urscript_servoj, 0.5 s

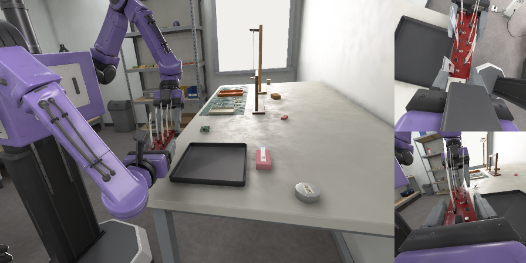R joints 112 0 4 80 115 -116 70, 496 -24 89, -26 97 0, 97 26 0, 66. L joints 152 10 13 119 54 -33 -100, 470 75 101, 15 -58 -80, -97 -26 0, 49. Torso joints 663. Camera 816 -465 330, -39 85 -37, 92 38 -9
servoj([1.9500, 0.0030, 0.0630, 1.4003, 2.0079, -2.0197, 1.2216]) # right
rq_move(76) # right
servoj([2.6451, 0.1672, 0.2298, 2.0729, 0.9376, -0.5756, -1.7496]) # left
rq_move(123) # left
set_torso([0.663])

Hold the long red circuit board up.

servoj([1.9481, 0.0035, 0.0639, 1.3977, 2.0068, -2.0202, 1.2227]) # right
rq_move(149) # right
servoj([2.6449, 0.1674, 0.2298, 2.0729, 0.9380, -0.5748, -1.7498]) # left
rq_move(150) # left
